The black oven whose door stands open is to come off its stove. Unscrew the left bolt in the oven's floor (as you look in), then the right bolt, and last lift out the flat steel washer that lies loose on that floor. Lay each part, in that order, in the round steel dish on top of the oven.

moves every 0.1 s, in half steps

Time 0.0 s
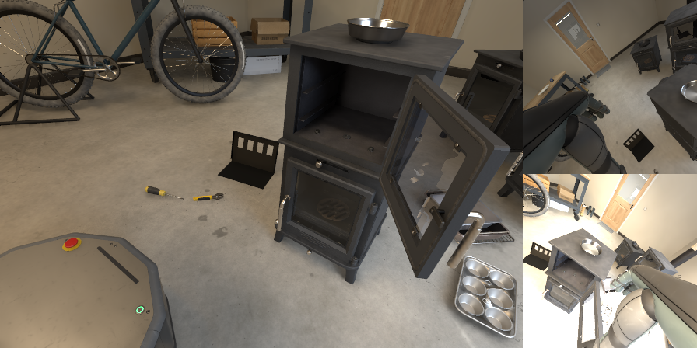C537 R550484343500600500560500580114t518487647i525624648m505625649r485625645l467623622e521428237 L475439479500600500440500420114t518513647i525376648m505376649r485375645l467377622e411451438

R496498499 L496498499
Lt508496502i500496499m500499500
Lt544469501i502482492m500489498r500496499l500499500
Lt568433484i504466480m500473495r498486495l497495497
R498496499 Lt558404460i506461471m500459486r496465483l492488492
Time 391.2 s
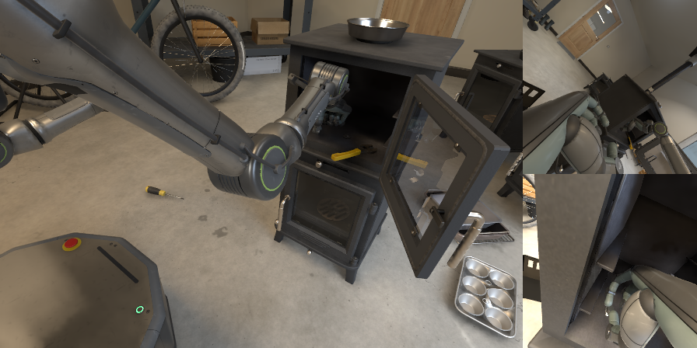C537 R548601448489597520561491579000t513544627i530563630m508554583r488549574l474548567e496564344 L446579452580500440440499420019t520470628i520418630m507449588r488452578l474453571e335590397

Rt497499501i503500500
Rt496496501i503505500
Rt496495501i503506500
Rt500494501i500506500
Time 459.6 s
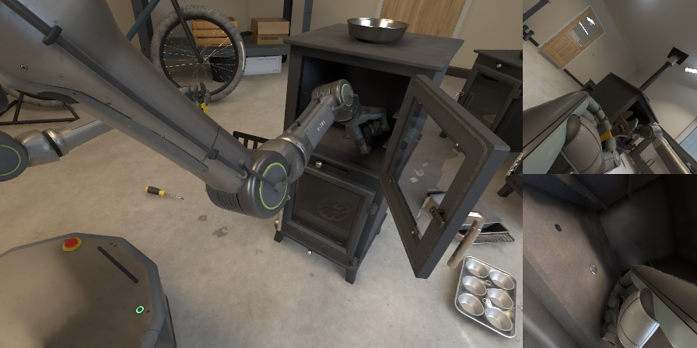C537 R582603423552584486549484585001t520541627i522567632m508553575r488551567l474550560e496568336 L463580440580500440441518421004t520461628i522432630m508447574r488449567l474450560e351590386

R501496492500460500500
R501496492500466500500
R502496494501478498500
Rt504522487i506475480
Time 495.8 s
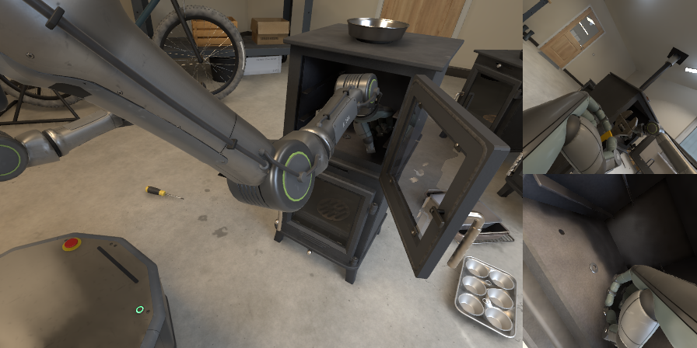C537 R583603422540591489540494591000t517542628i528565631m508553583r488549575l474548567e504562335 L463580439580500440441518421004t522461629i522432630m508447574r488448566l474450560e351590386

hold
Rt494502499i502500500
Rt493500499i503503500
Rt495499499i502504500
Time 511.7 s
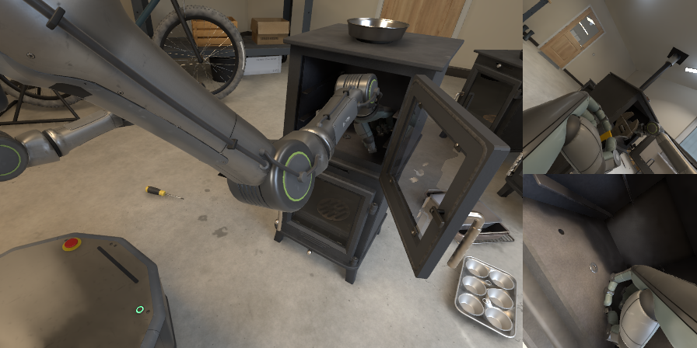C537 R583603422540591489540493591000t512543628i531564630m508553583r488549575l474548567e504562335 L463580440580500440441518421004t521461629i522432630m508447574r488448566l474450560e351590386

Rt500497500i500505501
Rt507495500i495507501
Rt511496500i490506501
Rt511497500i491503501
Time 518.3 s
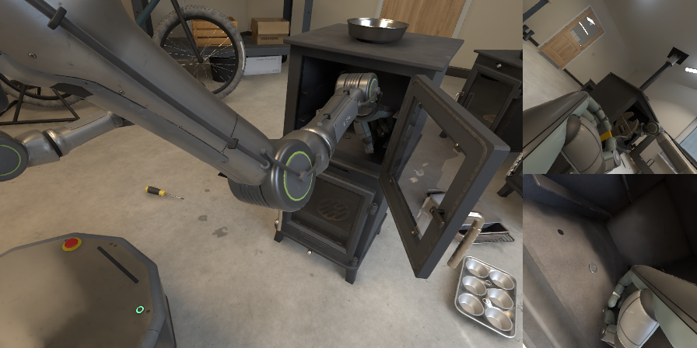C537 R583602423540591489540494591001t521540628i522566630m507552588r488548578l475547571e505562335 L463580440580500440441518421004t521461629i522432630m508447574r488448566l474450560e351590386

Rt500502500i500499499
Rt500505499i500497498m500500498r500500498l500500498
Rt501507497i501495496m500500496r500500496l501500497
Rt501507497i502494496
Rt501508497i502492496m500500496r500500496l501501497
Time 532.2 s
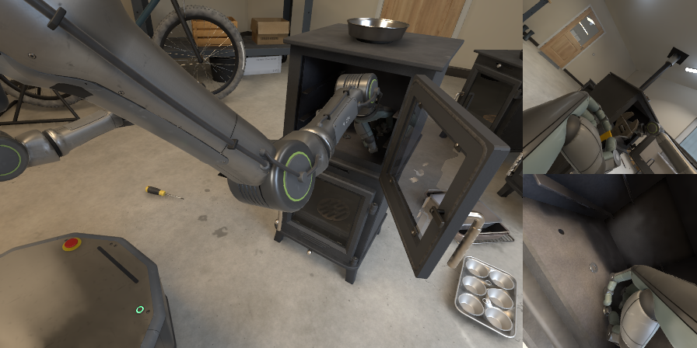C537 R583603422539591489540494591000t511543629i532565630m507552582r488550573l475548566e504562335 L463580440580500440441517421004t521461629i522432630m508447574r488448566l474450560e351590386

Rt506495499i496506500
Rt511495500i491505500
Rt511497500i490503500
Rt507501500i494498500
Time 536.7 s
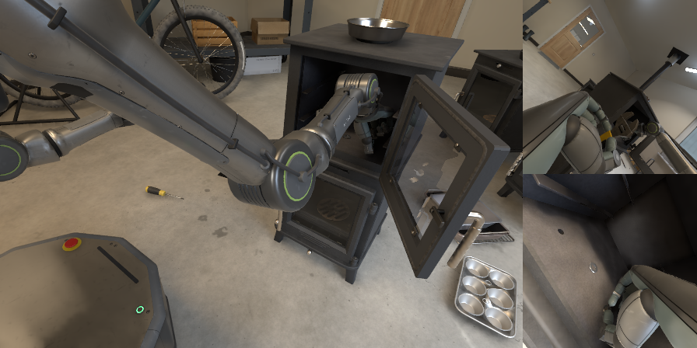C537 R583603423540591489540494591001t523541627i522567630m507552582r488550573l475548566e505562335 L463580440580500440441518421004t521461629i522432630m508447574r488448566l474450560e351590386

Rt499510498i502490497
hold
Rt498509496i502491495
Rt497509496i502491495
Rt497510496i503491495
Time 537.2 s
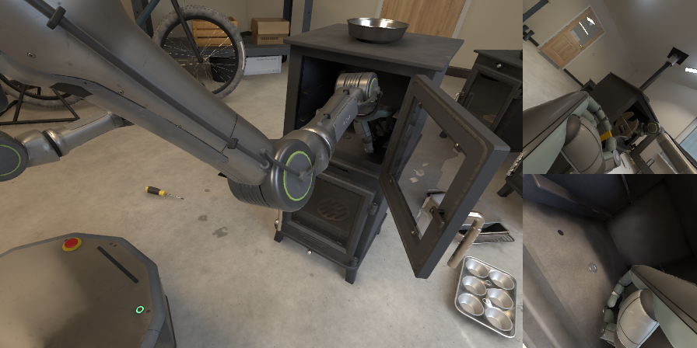C537 R583602423540591489540494591000t522541629i523566631m507552582r488550573l475548566e505562335 L463580439580500440441518421004t521461629i522432630m508447574r488448566l474450560e351590386

Rt497510496
Rt498511496i502490496
Rt498511496
Rt498512496
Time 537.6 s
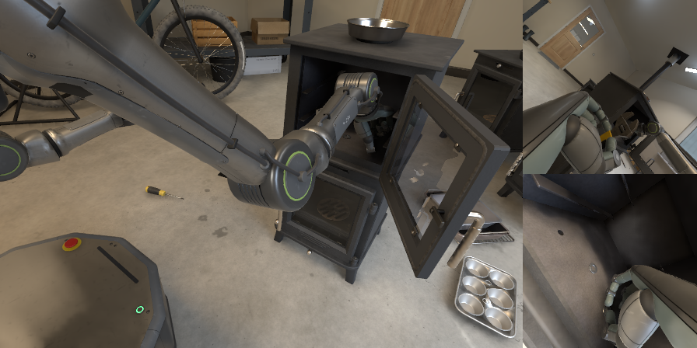C537 R583602423539591489540494591000t518542629i529564631m507552582r488550573l475548566e505562335 L463580439580500440441518421004t521461629i522432630m508447574r488448566l474450560e351590386

Rt495503499i502498499
Rt494500499i503501499
Rt494499498i503503499
Rt498497499i501504500
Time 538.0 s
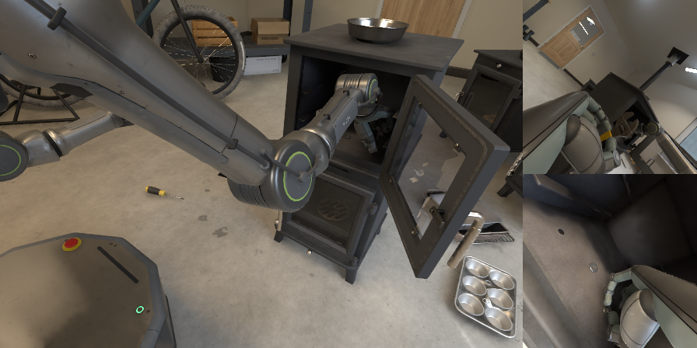C537 R583603422539591489540494591000t511543629i532565630m507552582r488550573l475548566e504562335 L463580440580500440441517421004t521461629i522432630m508447574r488448566l474450560e351590386

Rt504495500i497505500
Rt510495500i492505500
Rt512497500i490503500
Rt508500500i493500500
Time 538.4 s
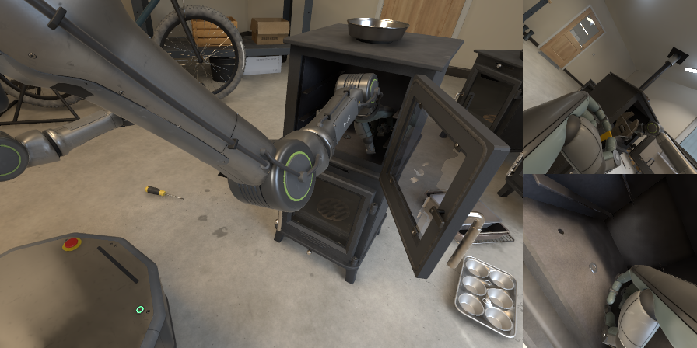C537 R583603422539591489540494591006t520537628i525571630m507552582r488550573l475548566e505562335 L463580440580500440441518421004t521461629i522432630m508447574r488448566l474450560e351590386

Rt504505499i498495499
Rt501510497i501490497
Rt500511497i502489497
Rt498508497
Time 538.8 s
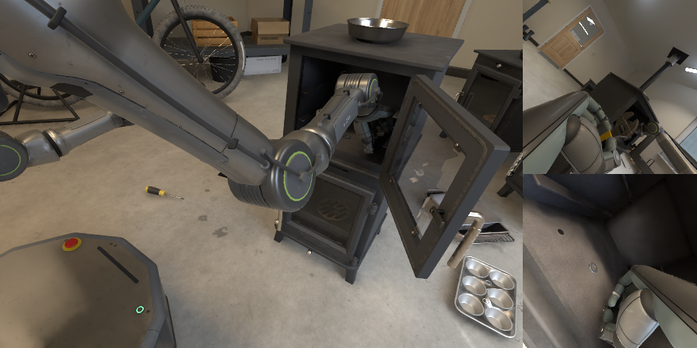C537 R583602423540591489540494591001t524541628i522567630m507552582r488550573l475548566e505562335 L463580440580500440441518421004t521461629i522432630m508447574r488448566l474450560e351590386

Rt497509497i501491496
Rt497509496i502491495
Rt497510496
Rt497510496i503491495
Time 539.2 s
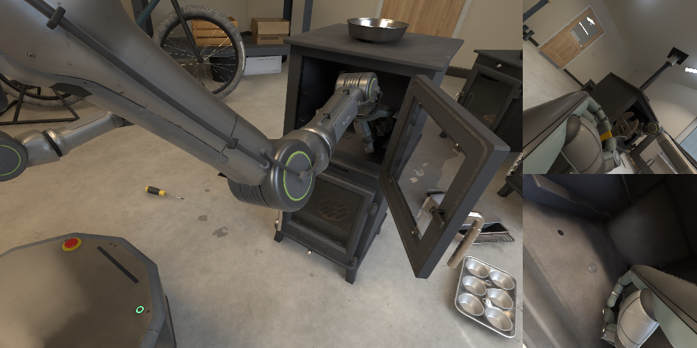C537 R583602423540591489540494591000t521541629i524566631m507552582r488550573l475548566e505562335 L463580439580500440441518421004t521461629i522432630m508447574r488448566l474450560e351590386

Rt497511496i502490496
hold
Rt499512496
Ri498491495
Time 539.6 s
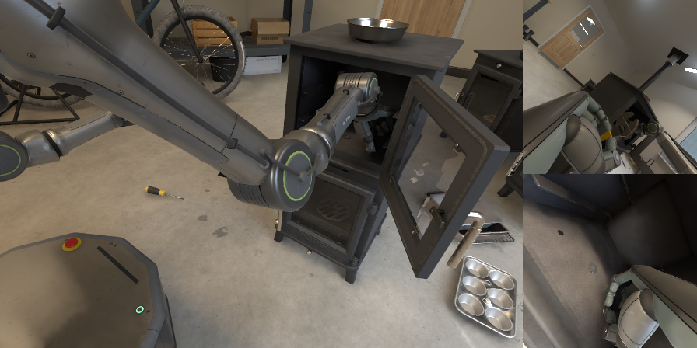C537 R583602423539591489540494591000t517542630i529564631m507552582r488550573l475548566e504562335 L463580440580500440441518421004t521461629i522432630m508447574r488448566l474450560e351590386

Rt494502499i503499499
Rt492499499i504502499
Rt494498499
Rt501495499i499505500
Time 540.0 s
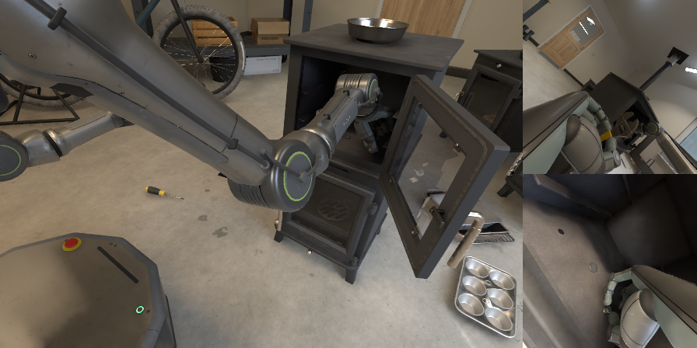C537 R583603422539591489540494591000t510542629i532565630m507552582r488550573l475548566e505562335 L463580440580500440441517421004t521461629i522432630m508447574r488448566l474450560e351590386

Rt508495499i493506500
Rt512496500i490504500
Rt510499500i492501500
Rt505503499i496497499
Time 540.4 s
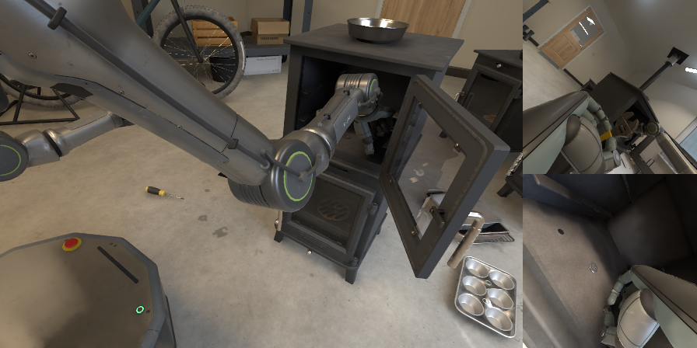C537 R583603422539591489540494591006t522537629i523571630m507552582r488550573l475548566e505562335 L463580440580500440441518421004t521461629i522432630m508447574r488448566l474450560e351590386

Rt502508498i500492498
Rt501511497i502489497
Rt499509498i502491497
Rt498509497
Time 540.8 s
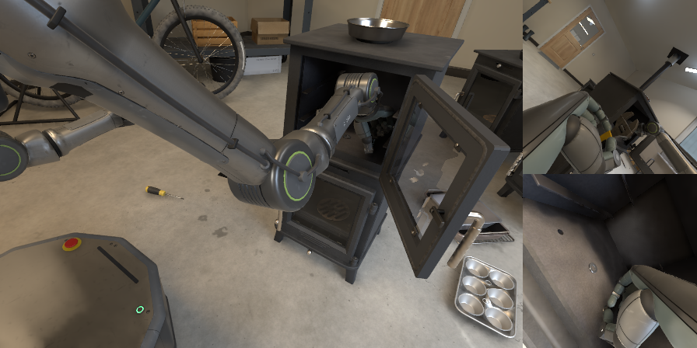C537 R583602423540591489540494591001t523541629i523567631m507552582r488550573l475548566e505562335 L463580439580500440441518421004t521461629i522432630m508447574r488448566l474450560e351590386

Rt497509496i501491495
Rt497509496i502491495
Rt497510496
Rt497511496i503490496
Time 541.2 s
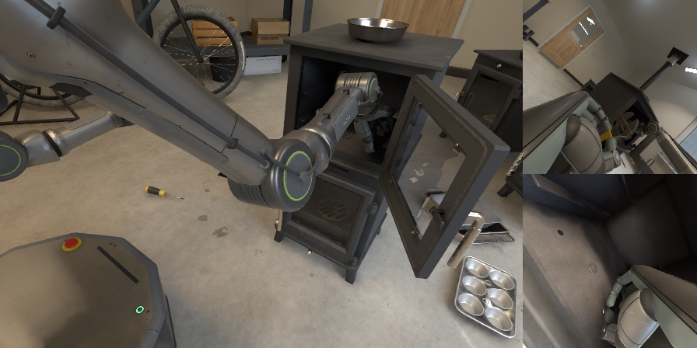C537 R583602423540591489540494591000t520542629i525566631m507552582r488550573l475548566e505562335 L463580439580500440441518421004t521461629i522432630m508447574r488448566l474450560e351590386

Rt498511496
Rt498511496
Rt499512496i499490495
Rt495502499i503498499
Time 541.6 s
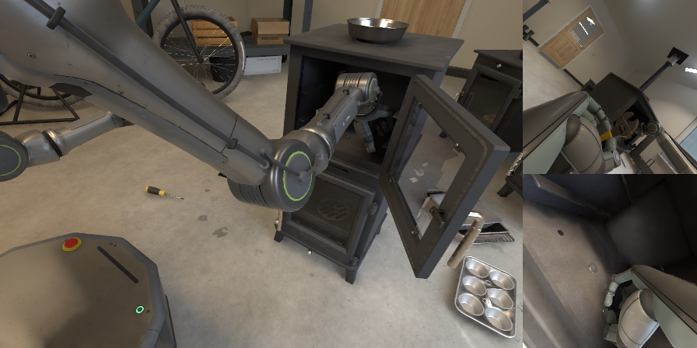C537 R582602423539591489540494591000t516543630i530563631m507552582r488550573l475548566e504562335 L463580440580500440441518421004t521461629i522432630m508447574r488448566l474450560e351590386

Rt493500499i503501499
Rt494498499i503505501
Rt499496499i501506500
Rt506495499i496506500
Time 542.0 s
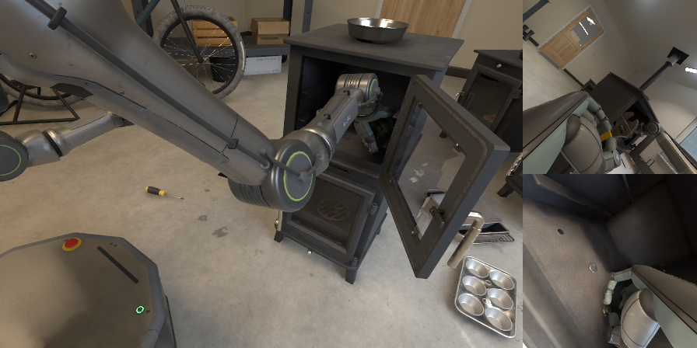C537 R583603422539591489540494591001t511541628i532567630m507552582r488550573l475548566e505562335 L463580440580500440441518421004t521461629i522432630m508447574r488448566l474450560e351590386

Rt511496500i491505500
Rt511497500i490503500
Rt507500500i494499500
Rt503506498i498493498
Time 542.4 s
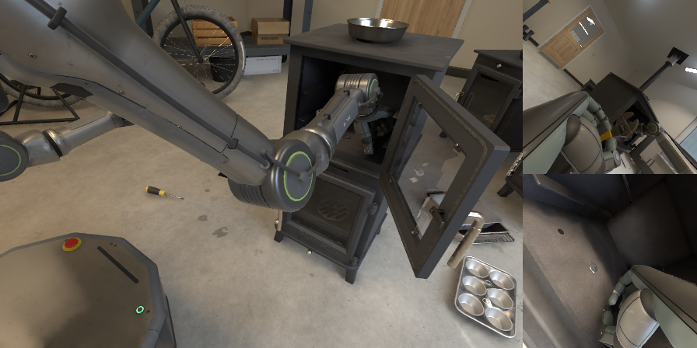C537 R583603422539591489540494591006t523538628i522570630m507552582r488550573l475548566e505562335 L463580440580500440441518421004t521461629i522432630m508447574r488448566l474450560e351590386

Rt501511497i501489497
Rt499510497i502489496
Rt498509498
hold
Rt497509496
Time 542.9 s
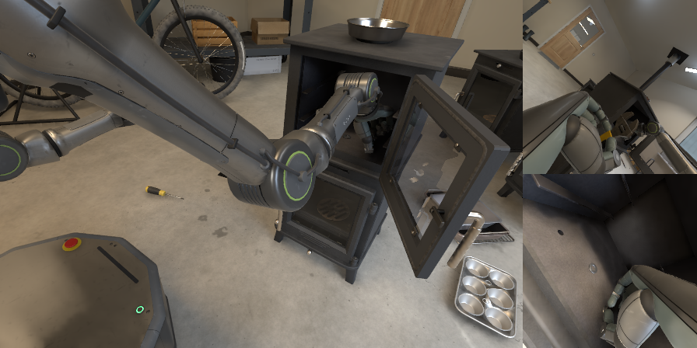C537 R583602423540591489540494591000t522541629i522566630m507552582r488550573l475548566e505562335 L463580439580500440441518421004t521461629i522432630m508447574r488448566l474450560e351590386

Rt497510496i503491496
Rt496510496
Rt497511496i502490496
Rt498511496i501490496
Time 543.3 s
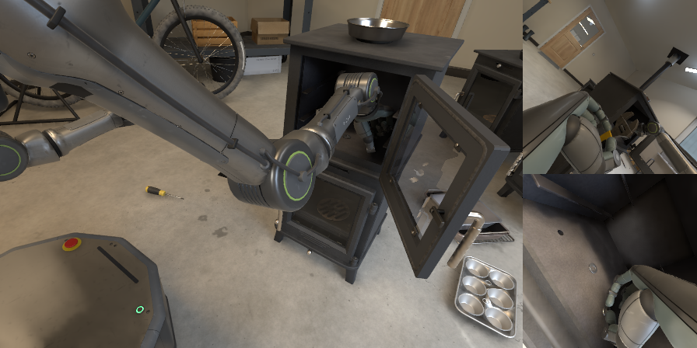C537 R583602423540591489540494591000t518542629i527565631m507552582r488550573l475548566e505562335 L463580440580500440441518421004t521461629i522432630m508447574r488448566l474450560e351590386

Rt499512496
Rt501510496i499492495
Rt499506497i499495496
Rt496501498i502502499
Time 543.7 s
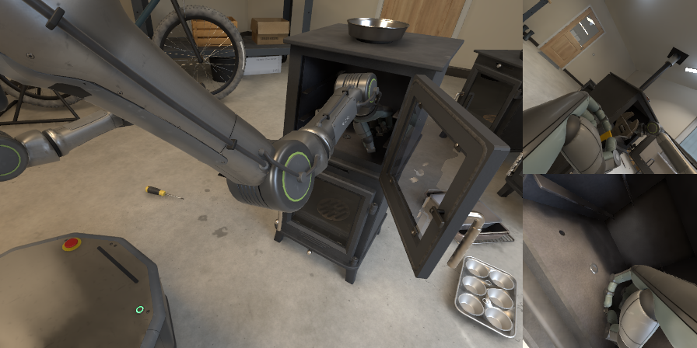C537 R582603422539591489540494591000t515543629i530561629m507552582r488550573l475548566e504562335 L463580439580500440441518421004t521461629i522432630m508447574r488448566l474450560e351590386

Rt494498499i503505500
Rt496497499i502506501
Rt502495500i498506501
Rt508495500i494505500
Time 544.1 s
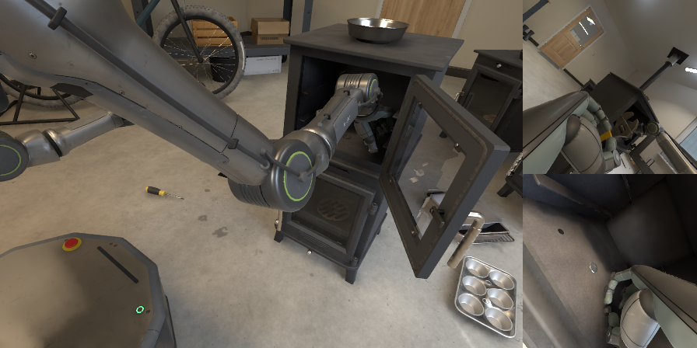C537 R583603422539591489540494591003t513540628i531569630m507552582r488550573l475548566e505562335 L463580440580500440441518421004t521461629i522432630m508447574r488448566l474450560e351590386

Rt510496500i492503500
Rt499501500i501500500
Rt500501500i498502500m500500504r500499502l500499501
Rt502501500i496503500m500499506r500498504l500498504
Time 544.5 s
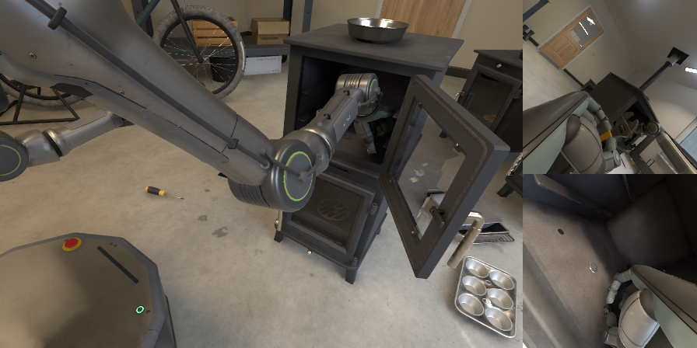C537 R583603422539591489540494591005t517539628i526571630m507552585r488549575l474547567e505562335 L463580440580500440441518421004t521461629i522432630m508447574r488448566l474450560e351590386

Rr500498504
R498496499r500500502
Rt501500500i498500500r500500502l501500502
Rr500500501
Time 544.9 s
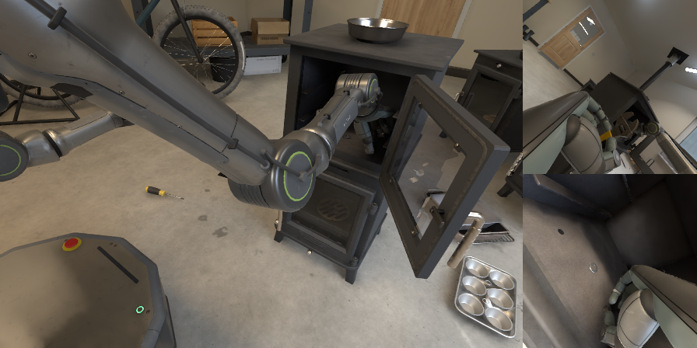C537 R583603422539591489540494591006t520538628i521573630m507551588r488548578l475546571e505562335 L463580440580500440441518421004t521461629i522432630m508447574r488448566l474450560e351590386

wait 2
R498496499501502498500t500502500i500497500
Rt500505500i501495500
Ri501494500
R498496499500500500500t500504500i501494500
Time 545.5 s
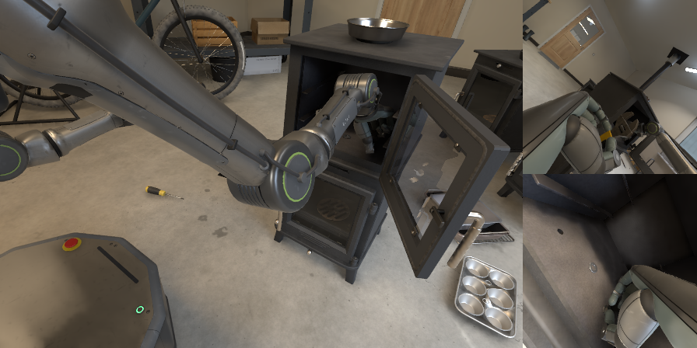C537 R583602422540591489541493591001t521542628i522569630m508551588r488548579l475546571e504562335 L463580439580500440441518421004t521461629i522432630m508447574r488448566l474450560e351590386

Rt500498500i500494500
Rt500499499i500499499
Rt501502498i501497497m500500499r500500499l500500499
Rt501504498i501496497m500500497r500500497l500500497
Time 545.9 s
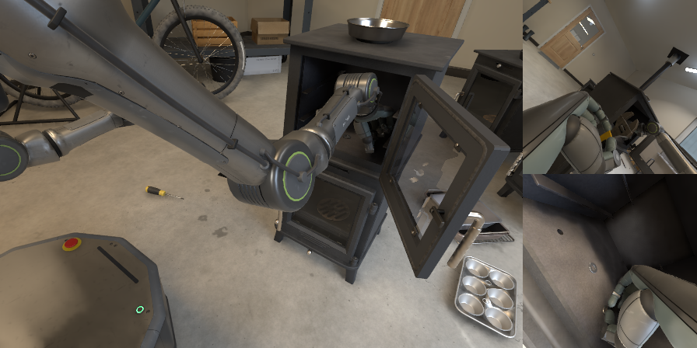C537 R583602423540591489541493591000t521541628i522567630m508551588r488548579l475546571e504562335 L463580440580500440441517421004t521461629i522432630m508447574r488448566l474450560e351590386

R498496499m500500496r500500496
Rt501505498i501495498m500500496l501500497
Rt501506498i501494497m500500496r500500497l501501497
Ri501493497m500500496r500500497l501501497
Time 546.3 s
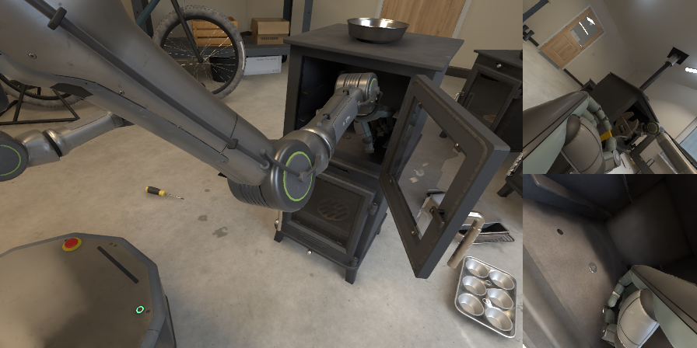C537 R583602422540591489541493591000t521541628i522567630m508551583r488548574l475547567e504562335 L463580440580500440441518421004t521461629i522432630m508447574r488448566l474450560e351590386

Rt501507497m500500496r500500497l501501497
Ri501492496m500500496r500501497l500501497
Rm500500496r500501497
Rm500501497r500501497l500501497
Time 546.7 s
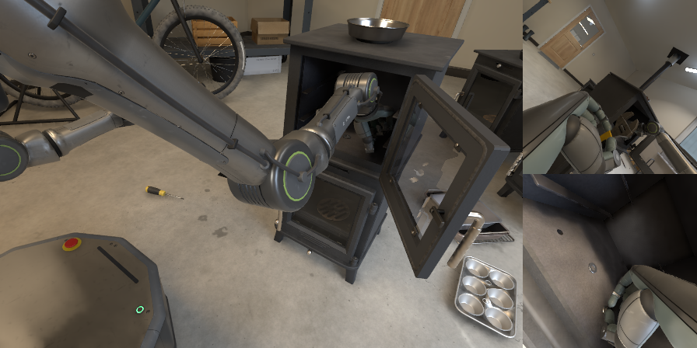C537 R583602423540591489541493591000t521541628i522566630m508552578r489548570l475548563e504562335 L463580439580500440441518421004t521461629i522432630m508447574r488448566l474450560e351590386

hold
Rt501508496m500502498r499501498l500501498
hold
hold
Rr500502499
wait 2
Rt501506497i501494497m500500501r500499501l500500501
Rt500498499i500502499m500500502r500499502l500500502
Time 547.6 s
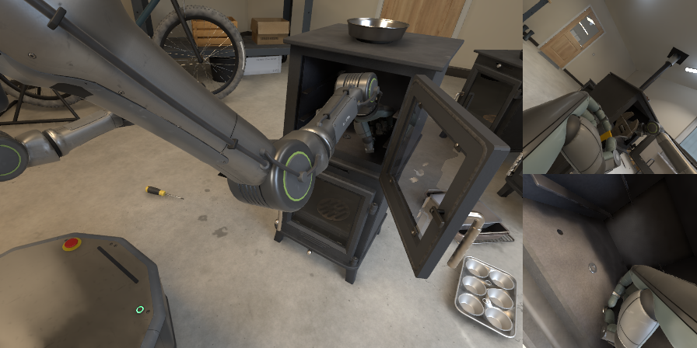C537 R583602423540591489541493591001t521541628i522566630m508554575r488550568l474549561e504562335 L463580439580500440441518421004t521461629i522432630m508447574r488448566l474450560e351590386

Rt500496500i500505500m500500503r500499503l500499502
Rm500500503r500499503l501499502
Rt501497501m500499503l501499502
Rr500500502l501500502
Rm500500502r500500502
Rt501502499i500497499m500500502l500500501
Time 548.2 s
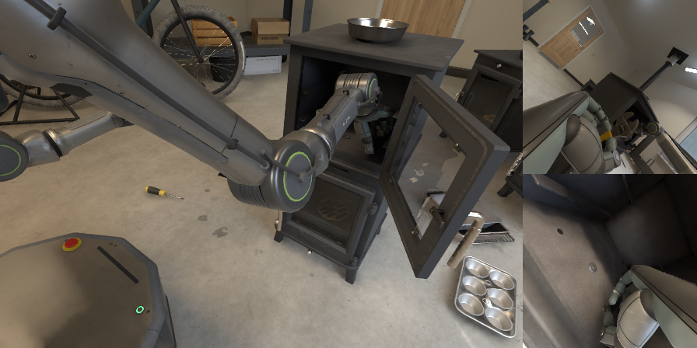C537 R583602422540591489541493591007t522537628i522571630m508553580r488549572l475548565e504562335 L463580439580500440441518421004t521461629i522432630m508447574r488448566l474450560e351590386

Rt501507498i501493498r500500501l500500501
Rt500511497i501489497r500500501
Rt498510497i501490497m500500501l501500501
Rr500500501
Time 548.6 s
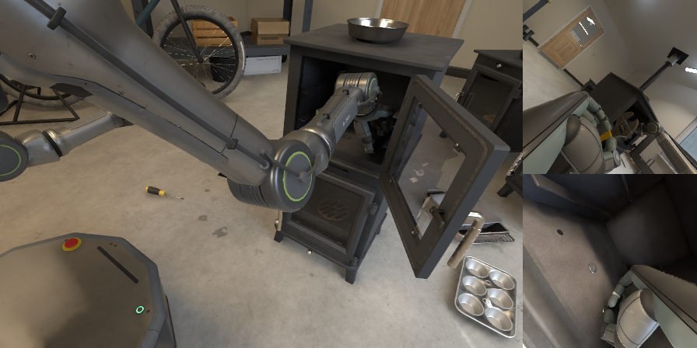C537 R583602423540591489541493591000t521541628i522566630m508553581r488549573l475548566e504562335 L463580439580500440441518421004t521461629i522432630m508447574r488448566l474450560e351590386

Ri502492496
Rt498509496i502491496
Rt498510496i503491496
Rt497511496i503491496m500500501l500500501
Ri503490496
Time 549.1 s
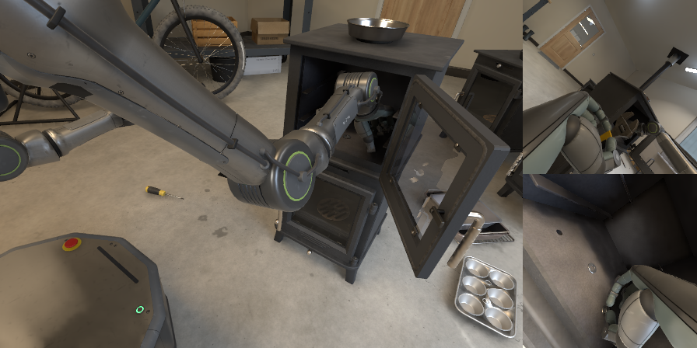C537 R583602422540591489541493591000t517542629i526566631m508553582r488549574l475548567e505562335 L463580439580500440441518421004t521461629i522432630m508447574r488448566l474450560e351590386

Rt498512496
Ri499490495r500500501
Rt495503499i501498499
Rt494501499i502500499
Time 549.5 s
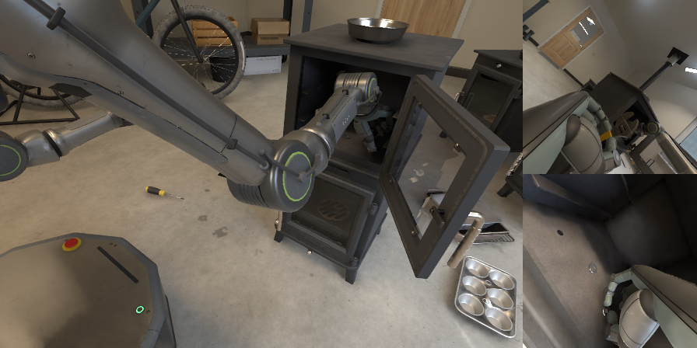C537 R583602423540591489541493591000t513543629i531563631m508553582r488549575l475548567e504562335 L463580440580500440441518421004t521461629i522432630m508447574r488448566l474450560e351590386

Rt493499498i502502499
Rt498498499i502504500
Rt503495500i497505500
Rt509495500i492505500
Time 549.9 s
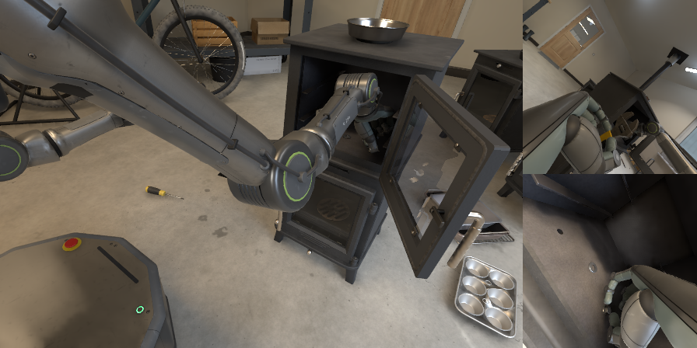C537 R583602422540591489541493591002t511540628i530568630m508553582r488549575l475548567e504562335 L463580439580500440441518421004t521461629i522432630m508447574r488448566l474450560e351590386

Rt512496500i490504500
Rt509499500i493501500
Rt505504499i498495499
Rt502509497i501490497
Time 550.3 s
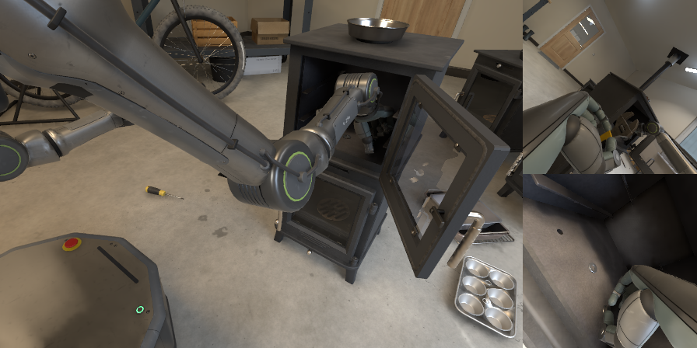C537 R583602422540591489541493591002t522540628i522568630m508553582r488549575l475548567e504562335 L463580439580500440441518421004t521461629i522432630m508447574r488448566l474450560e351590386

Rt501511497i502489497
Rt498509497
Ri501492496
Rt497509496i501491495
Rt498510496i502491495
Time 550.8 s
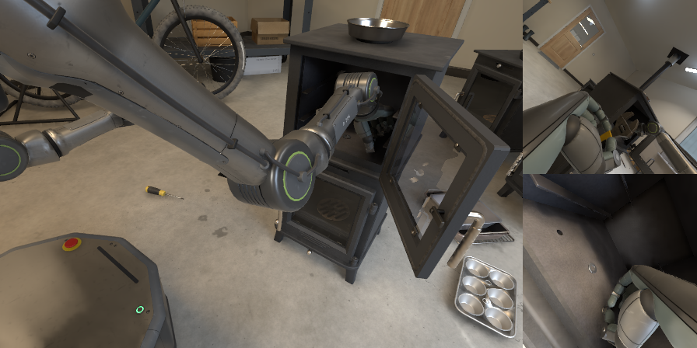C537 R583602423540591489541493591000t520542629i523566631m508553582r488549575l475548567e504562335 L463580439580500440441518421004t521461629i522432630m508447574r488448566l474450560e351590386

Rt498510496
Rt498511496i503490496
Rt498511496
Rt498512495i500490495
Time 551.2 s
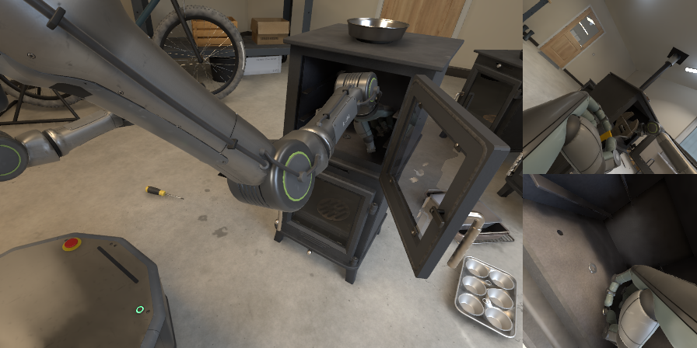C537 R583602423540591489541493591000t516543629i529564631m508553582r488549575l475548567e504562335 L463580439580500440441518421004t521461629i522432630m508447574r488448566l474450560e351590386

Rt499512495i497490494
Rt495502499i502499499
Rt493500499i503502499
Rt494499499
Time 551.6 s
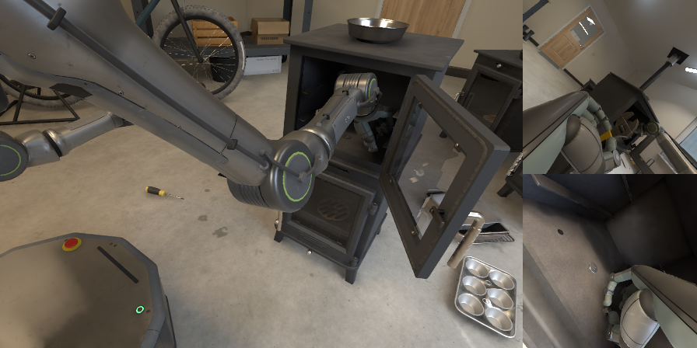C537 R583603422540591489541493591000t510544629i532565630m508553582r488549575l475548567e504562335 L463580440580500440441517421004t521461629i522432630m508447574r488448566l474450560e351590386

Rt500496499i499505500
Rt507495500i494505500
Rt511495500i490505500
Rt510497500i491502500
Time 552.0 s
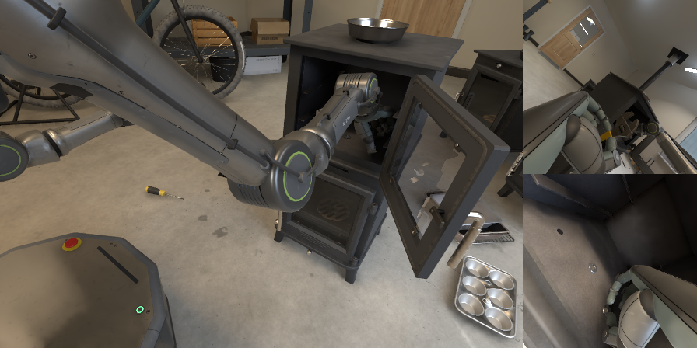C537 R583602422540591489541493591006t518538628i524571630m508553582r488549575l475548567e504562335 L463580439580500440441518421004t521461629i522432630m508447574r488448566l474450560e351590386

Rt506502499i496498499
Rt503508498i500492498
Rt501511497i502489497
Rt499509497i502490497
